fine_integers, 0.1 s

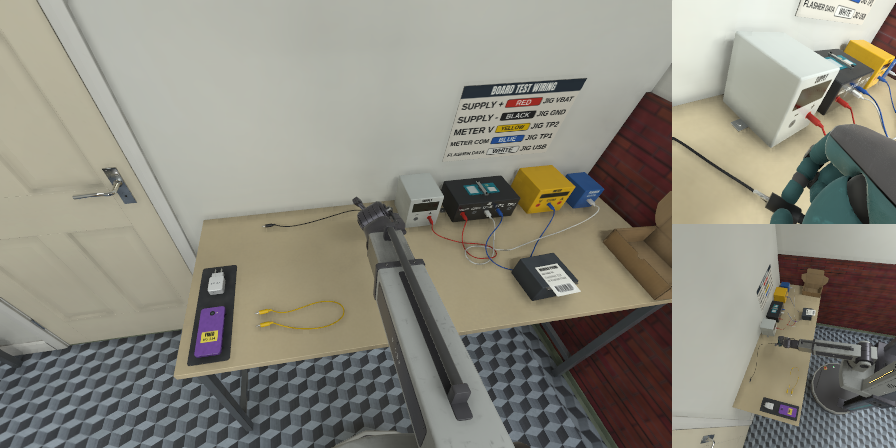R 724 18 91, 24 16 -96, 52 -85 -1, 0, tips 18 37 104, 19 57 103, 7 33 70, -8 29 64, -17 31 57. Base. Head 0 46. Camera 34 172 849, 69 0 -72, 0 -100 0
72387,1819,9097,-29082,-8168,-4243,0,1820,3707,10390,1906,5714,10328,748,3282,7024,-754,2869,6386,-1718,3087,5661,0,0,0,4,8040

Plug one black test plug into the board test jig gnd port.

72528,-4238,9013,-29522,-6611,-4103,40,1950,4976,9486,2168,4582,9672,745,3283,7102,-771,2879,6250,-1589,3070,5769,-3,14,0,-19,8038
